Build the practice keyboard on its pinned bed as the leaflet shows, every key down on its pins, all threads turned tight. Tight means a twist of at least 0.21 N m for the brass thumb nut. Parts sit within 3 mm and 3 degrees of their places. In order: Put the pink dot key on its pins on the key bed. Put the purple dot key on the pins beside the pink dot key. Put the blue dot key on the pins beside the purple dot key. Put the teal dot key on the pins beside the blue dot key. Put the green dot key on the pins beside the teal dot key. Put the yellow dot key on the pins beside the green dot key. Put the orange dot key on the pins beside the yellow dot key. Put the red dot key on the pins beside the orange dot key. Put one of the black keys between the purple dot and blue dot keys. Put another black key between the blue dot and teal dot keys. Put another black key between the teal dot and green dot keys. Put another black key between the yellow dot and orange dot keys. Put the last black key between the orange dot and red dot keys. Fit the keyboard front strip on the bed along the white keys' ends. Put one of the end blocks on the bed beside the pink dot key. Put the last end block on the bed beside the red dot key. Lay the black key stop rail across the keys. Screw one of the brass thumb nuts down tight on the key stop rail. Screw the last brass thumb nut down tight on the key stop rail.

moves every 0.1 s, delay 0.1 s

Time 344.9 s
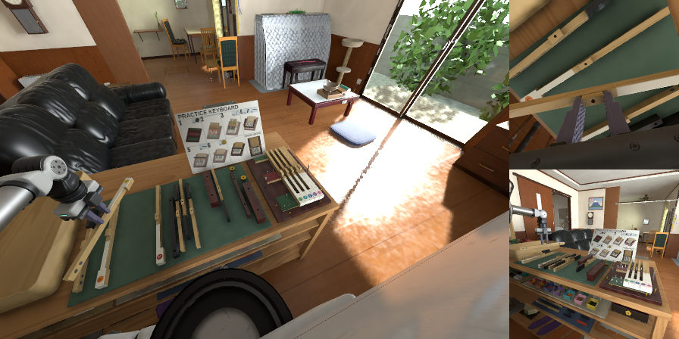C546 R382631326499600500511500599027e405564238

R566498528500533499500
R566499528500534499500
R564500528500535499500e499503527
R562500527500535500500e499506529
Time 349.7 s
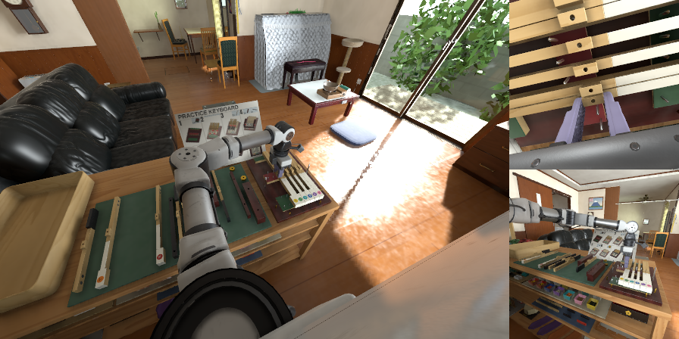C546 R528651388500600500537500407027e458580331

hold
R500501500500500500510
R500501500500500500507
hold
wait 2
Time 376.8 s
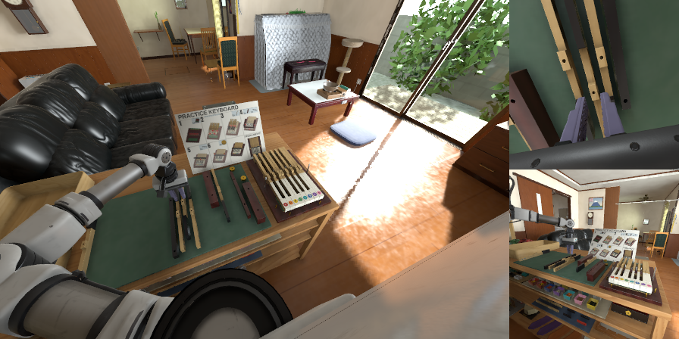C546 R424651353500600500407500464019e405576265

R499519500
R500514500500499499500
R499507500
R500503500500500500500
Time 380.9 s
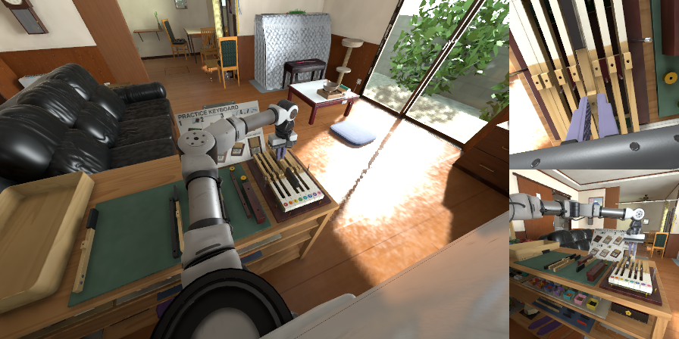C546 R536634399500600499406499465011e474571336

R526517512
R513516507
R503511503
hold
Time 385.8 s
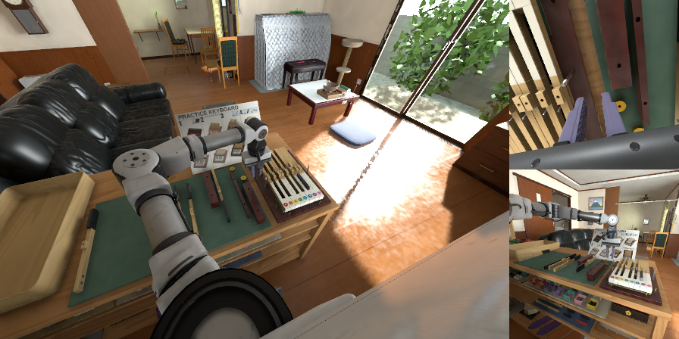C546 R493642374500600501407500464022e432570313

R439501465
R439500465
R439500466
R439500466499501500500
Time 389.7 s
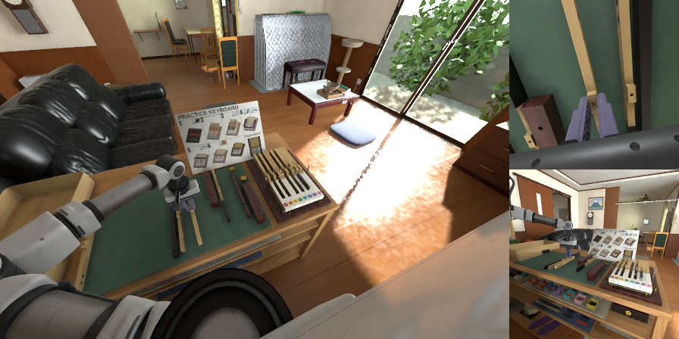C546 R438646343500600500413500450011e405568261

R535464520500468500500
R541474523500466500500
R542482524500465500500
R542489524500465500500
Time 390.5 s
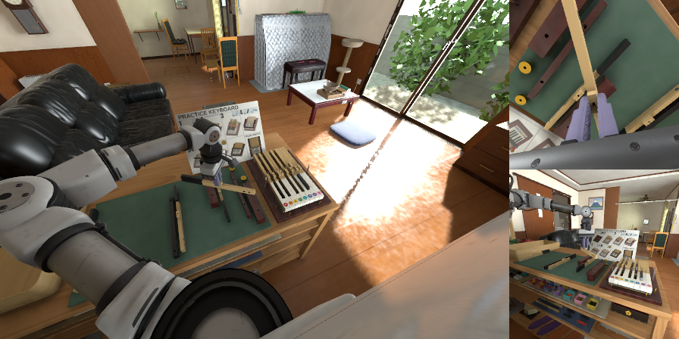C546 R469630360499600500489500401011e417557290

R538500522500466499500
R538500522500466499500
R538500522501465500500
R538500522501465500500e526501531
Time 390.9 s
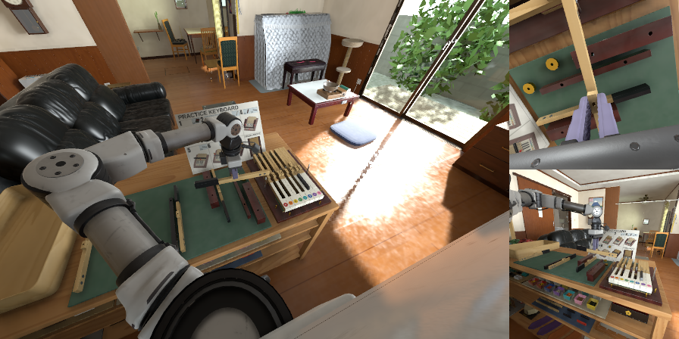C546 R486630370500600500543500410011e427556304

R538500521501466500500
R538500521500466500500
R539499522500466500500
R540499523501465500500
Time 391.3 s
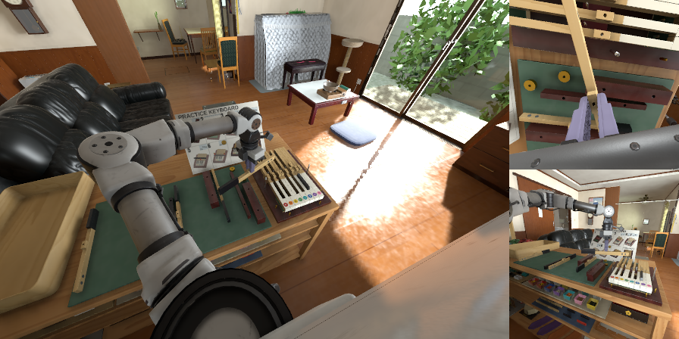C546 R500630378499600499576500435011e439556316

R541500524501465500500
R543502524501466500500
R545503525501466499500
R547506526501466499500
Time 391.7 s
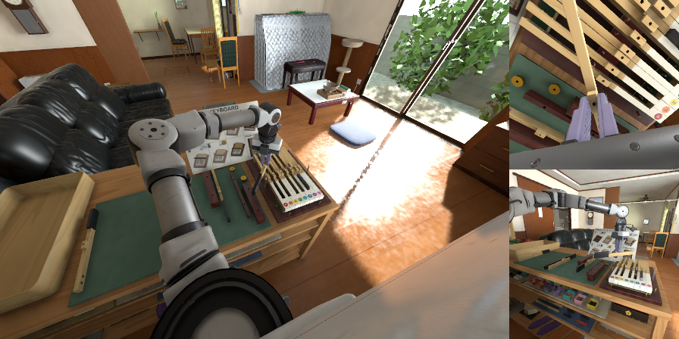C546 R517631388499600500598501478011e455556326

R548509527500467500500
R543515525500471500500
R536519521501476500500
R522520513501483500500
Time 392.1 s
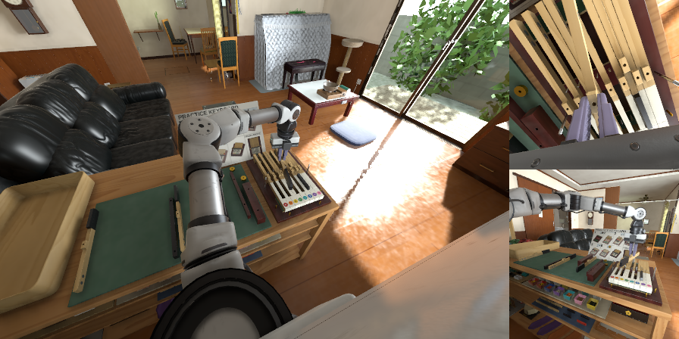C546 R535635398499600499598501522011e474562334

R511518506501490500500
R502511502
R500504500500499500500
hold
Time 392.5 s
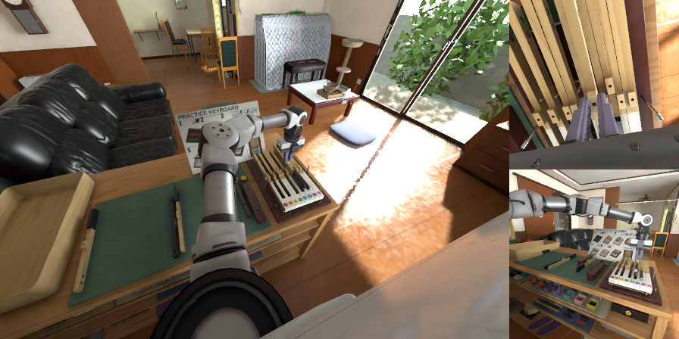C546 R539641400499600500594501534011e478565336

R500500500
hold
R499500501500499500500
R499501502501498500500
R499503502501498500500
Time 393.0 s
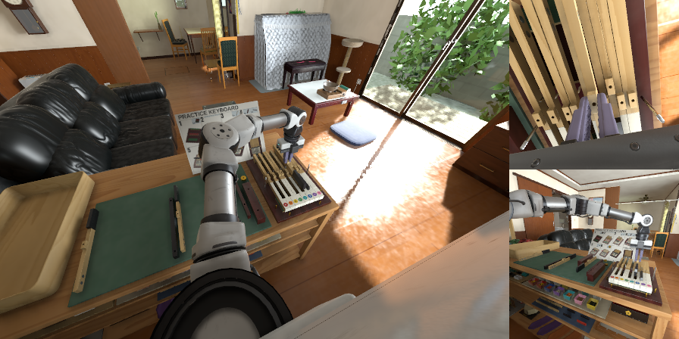C546 R539642401499600500593501536011e478565336

R500505501
R500505500
R500505500
R500505500
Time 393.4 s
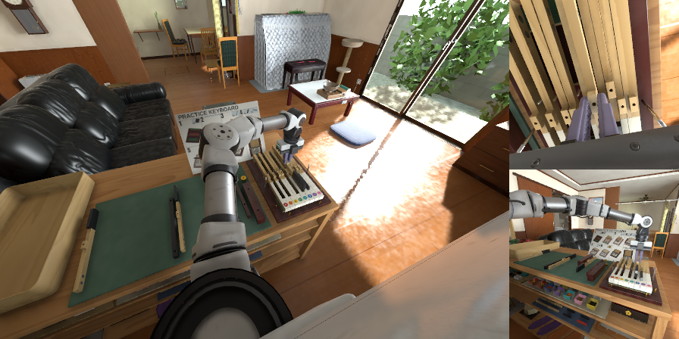C546 R539644401499600501593500536011e478566336

R500506500
R500506499
R500505499
R500505500
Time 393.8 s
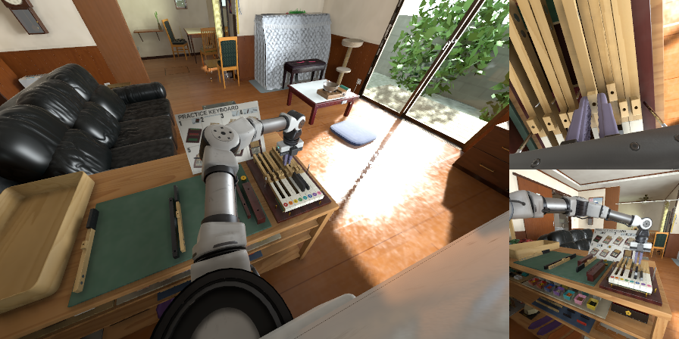C546 R539646401499600501593500536011e478567336

R500505501
R500506500
R500505500
R500505500
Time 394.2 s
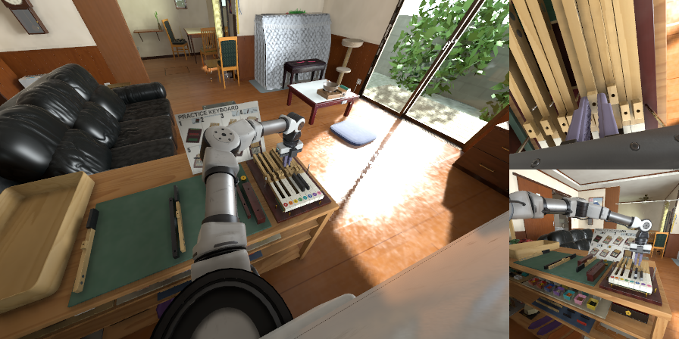C546 R539649401499600501593500536011e478568336

R500505500
R500506500
R500505500
R500504500
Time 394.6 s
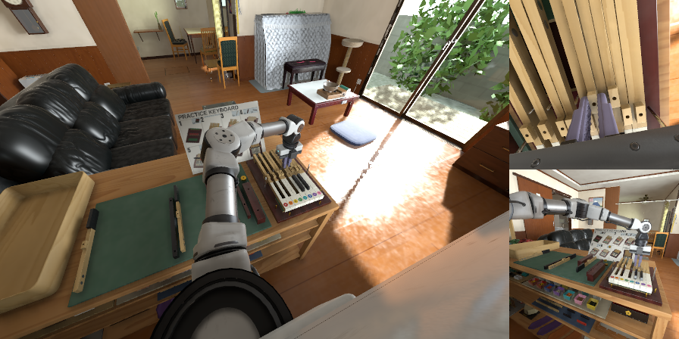C546 R539651401499600501593500536011e479570336

hold
hold
R500501500500500500510
R500501500500500500505
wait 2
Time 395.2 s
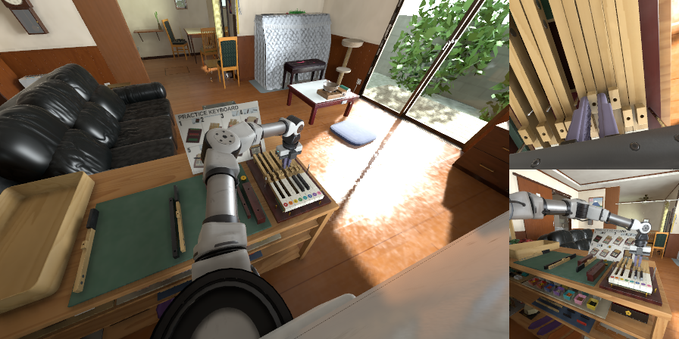C546 R539651401499600501593500536021e479570336

hold
hold
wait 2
R500490500
R499481499
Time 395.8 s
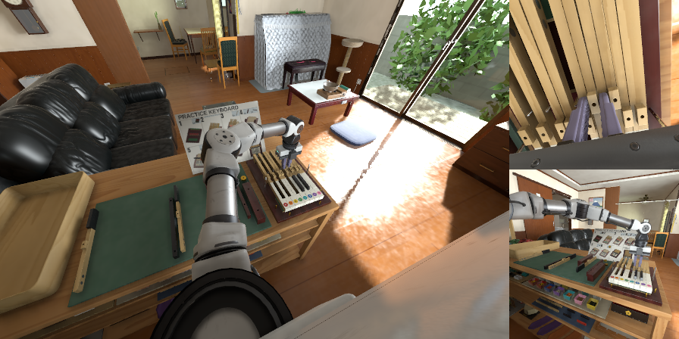C546 R539650401499600501593500536016e478569336

R491477495
R480482490
R463488483
R450492476
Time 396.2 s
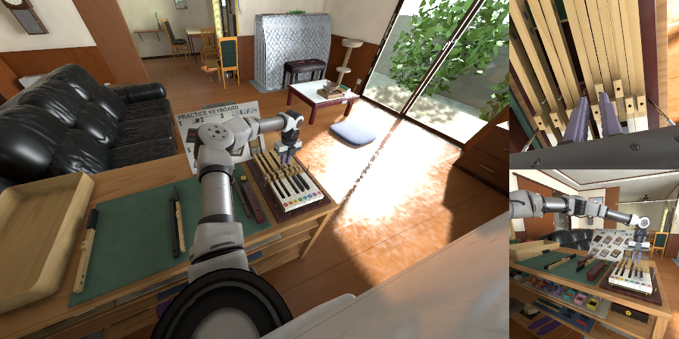C546 R531643397499600501593500536016e469563333

R440496471
R437499469
R437501469
R437501469499499500500
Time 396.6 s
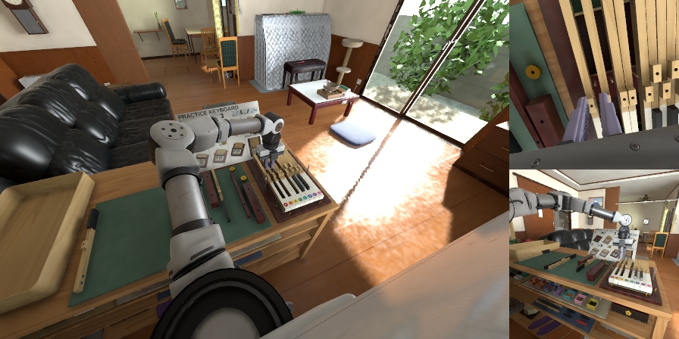C546 R510641387500600501593500536016e446557322

R437500469
R436500469
R437501469
R437501469
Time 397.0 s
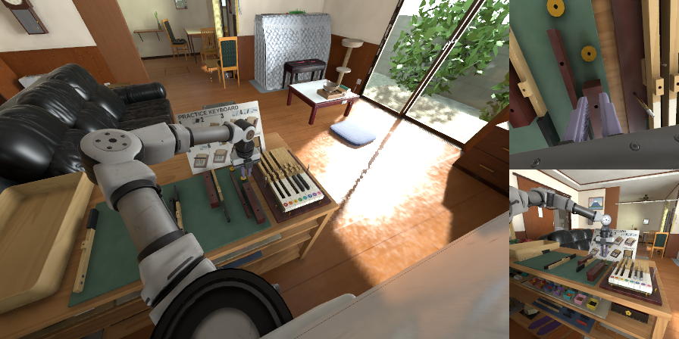C546 R485641374500600501593500537016e428553304

R437500469
R437500470
R437500470
R438500469
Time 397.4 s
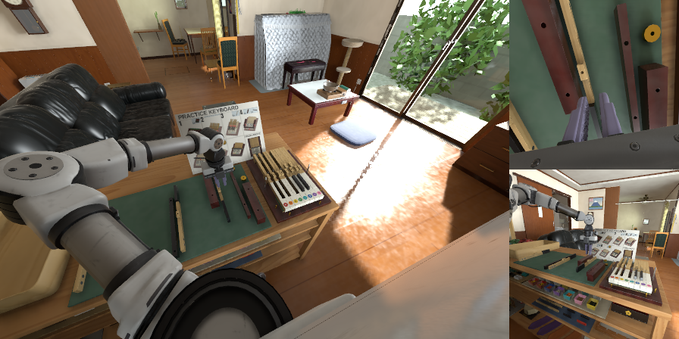C546 R456642360500600501593499537016e416551284

R438500469499499501500
R438500470
R437501470
R437501470
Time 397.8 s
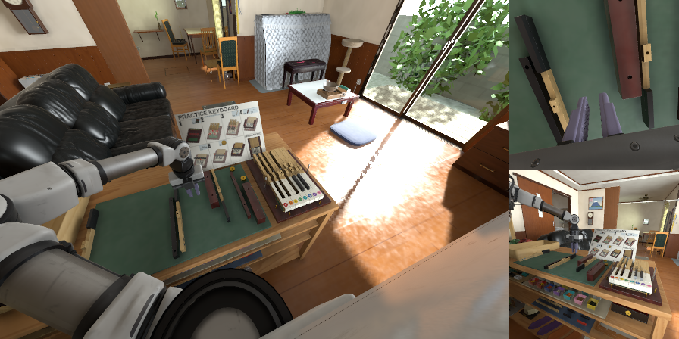C546 R434641350500600500593500538016e410550265

R437500469
R437499470
R438500470
R438500470500499500500
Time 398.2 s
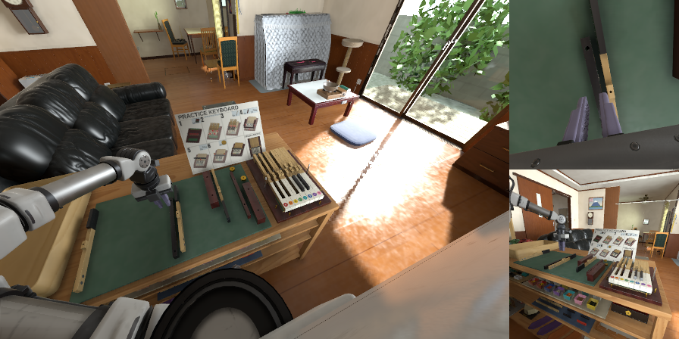C546 R405641336500600500593500538016e407552250

R437500470
R437500470
R437501470
R438501470
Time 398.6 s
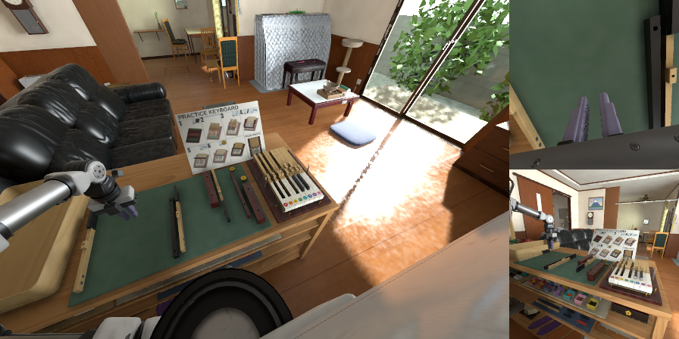C546 R379642323500600500592500539016e406556241

R439502471
R441503472
R450505476500500500500
R460507481
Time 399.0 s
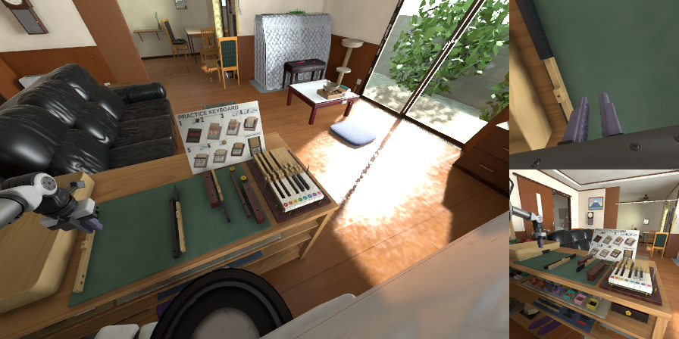C546 R358643313500600500592500539016e405562239

R474509488
R485510494
R494507498
hold
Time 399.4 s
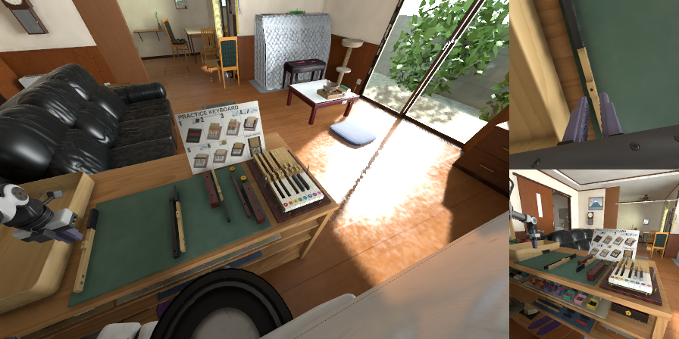C546 R348646308500600500592500539016e405566240

R500500500
hold
hold
R500508500500499500500
R500516499500498500500
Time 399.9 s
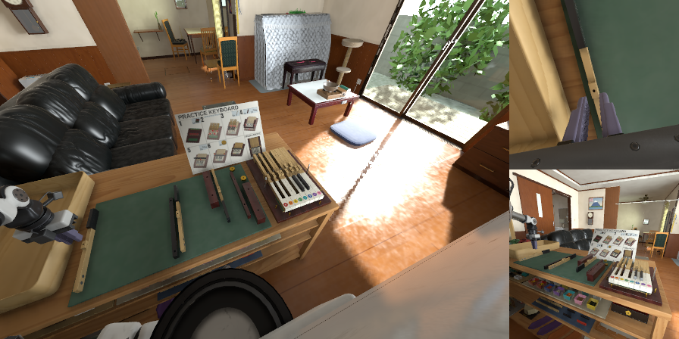C546 R348647308500600500592500539016e404566240

R500522499
R499522500
R500519501
R500514501
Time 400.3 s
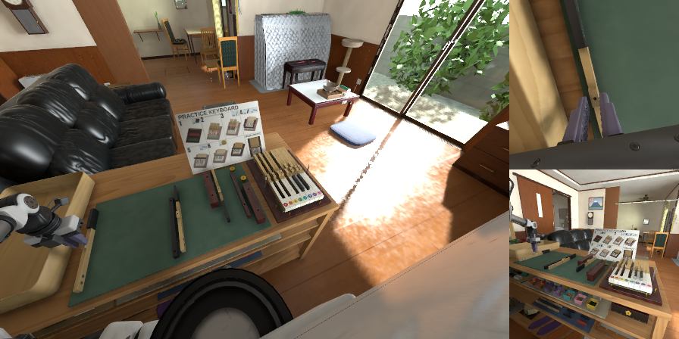C546 R348656308500600499592500540016e404571241

R500507500
hold
hold
R500500500
hold
R500500500500500500484
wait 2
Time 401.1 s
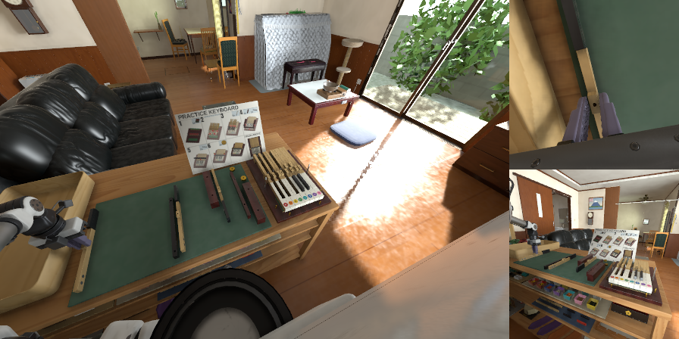C546 R348658308500600499592500540016e404572241

hold
hold
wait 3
R501489500500501500500
R502477501500503500500
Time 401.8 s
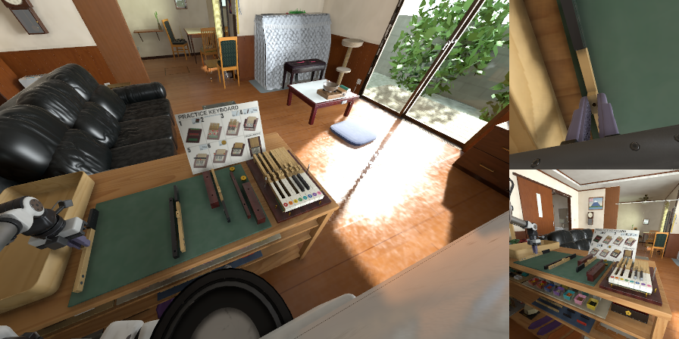C546 R348657308500600499592500540011e404571241

R508461504500508500500
R517454508500514500500
R530454514499518500500
R542461520499521500500
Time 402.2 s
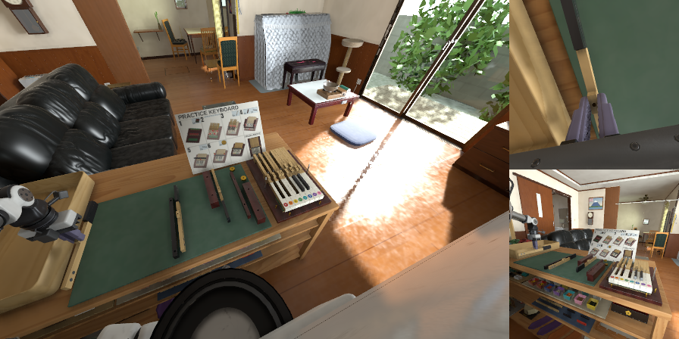C546 R353642310499600500596501527011e406561238

R552472526500523499500
R558481528500525499500
R561489529500527499500
R563495530500529499500
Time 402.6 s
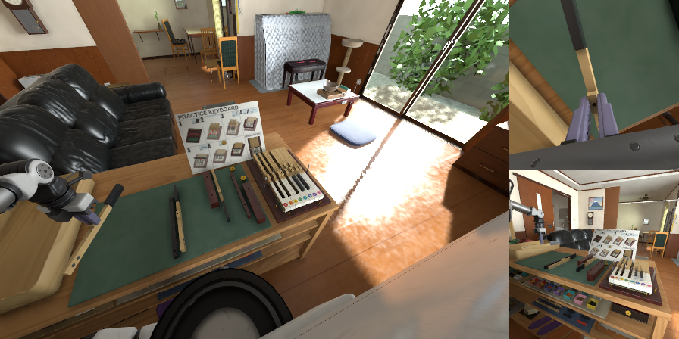C546 R377631322499600499599501489011e407553238

R563498530500530499500
R563500531500531500500
R562500530500532500500
R562500530500532499500
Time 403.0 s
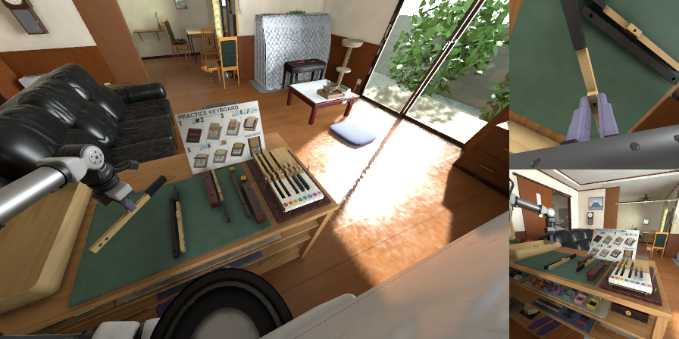C546 R402630334499600500586501448011e407552246

R562500530500533499500
R562500531500533500500
R562500531500534500500
R562500530500534500500
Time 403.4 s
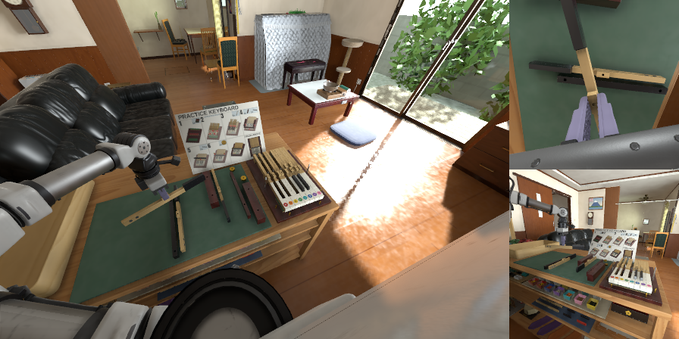C546 R428630347499600500553500415011e408552260

R561500530500534500500
R561500530500534500500
R562500531500534499500
R562500531500533499500
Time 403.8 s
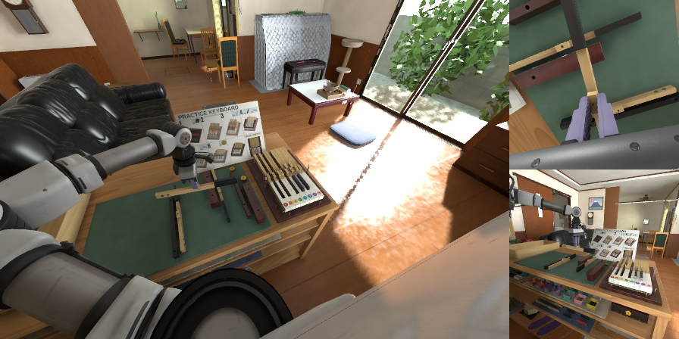C546 R450630357499600500513500401011e413555280

R562499531500533500500
R562499530500533500500
R562499530500532500500
R562500530500531500500
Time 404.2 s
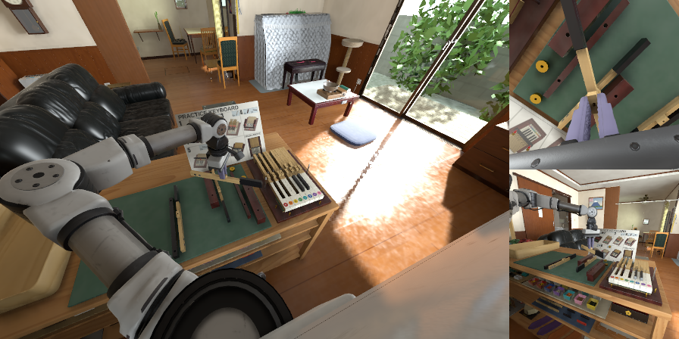C546 R475630370499600499467499406011e423558301

R562500531501530500500
R562500531501528499500
R562501531500527499500
R561502531500526500500
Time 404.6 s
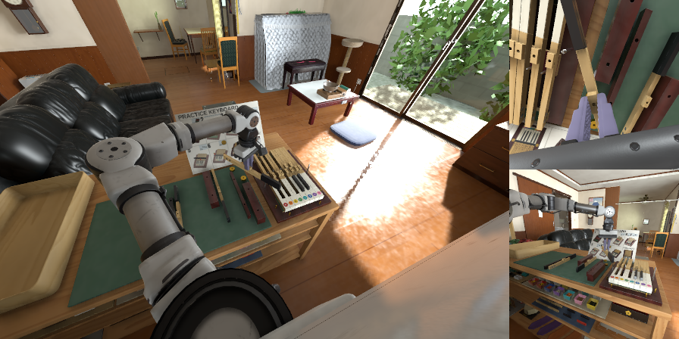C546 R500630382500600500432499427011e441562319

R561506530501524500500
R558509529501522500500
R549515524501518500500
R537519519501514500500
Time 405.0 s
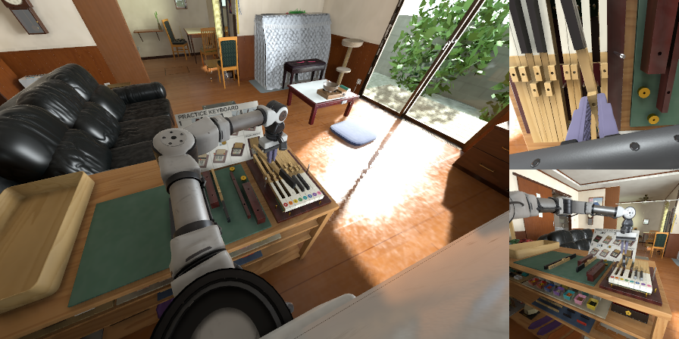C546 R525633394499600499411499454011e463567332

R522520512501509499500
R510517506501505499500
R502510502
R500504501500501500500
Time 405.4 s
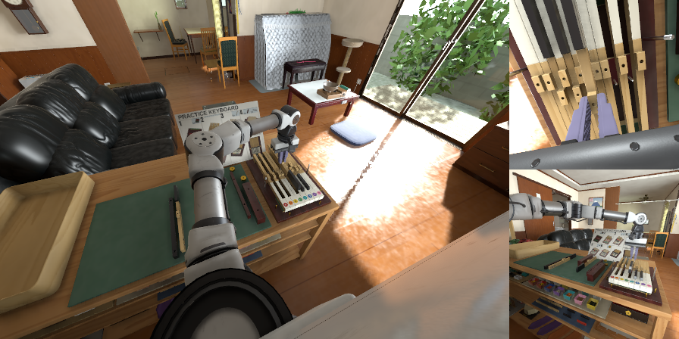C546 R533641398499600500406500465011e469571334

hold
hold
hold
R499500500500499500500
R499501500500498500500
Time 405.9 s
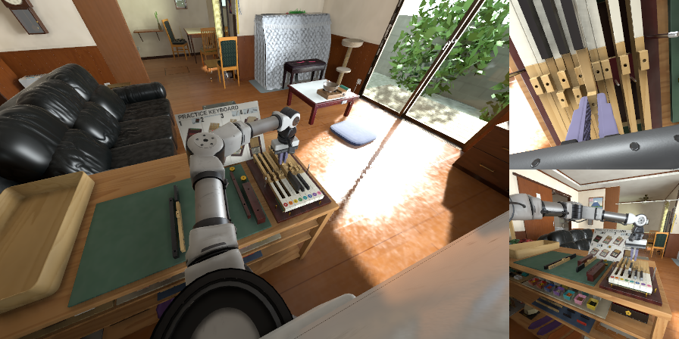C546 R533641398499600500406499466011e469572334

R500503500
R500505500
R500505500
R500505500
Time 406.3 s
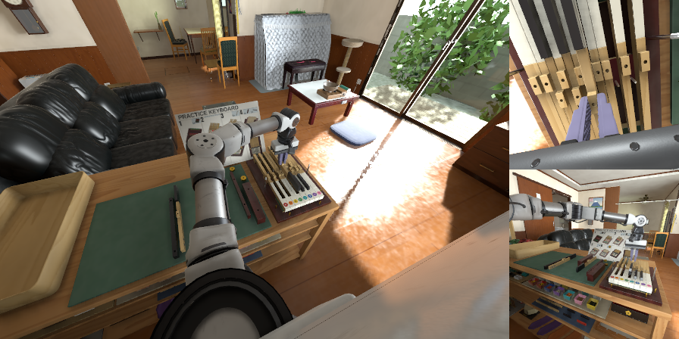C546 R533643398499600500407499464011e469572334

R500505500
R500506500
R500506500
R500506500
